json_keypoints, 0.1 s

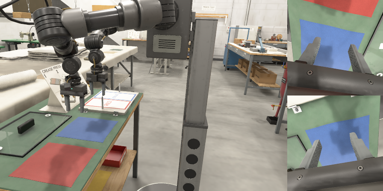R 438 -21 162, 0 0 -100, -100 3 0, 60. L 446 240 162, 0 0 -100, 100 -3 0, 59. Base. Camera -24 1123 553, 16 -94 -31, -98 -18 3
{"right": {"points": [438.5, -21.4, 282.0, 478.2, -22.6, 161.9, 398.3, -20.4, 162.1]}, "left": {"points": [445.9, 240.4, 282.2, 485.3, 239.1, 162.2, 406.4, 241.4, 162.2]}, "base": [0.0, 0.0, 0.000]}

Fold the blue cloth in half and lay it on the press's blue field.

{"right": {"points": [439.3, -16.9, 259.9, 477.0, -18.0, 139.8, 401.1, -15.9, 140.0]}, "left": {"points": [445.9, 236.0, 260.0, 483.8, 234.7, 140.0, 407.9, 236.9, 140.1]}}
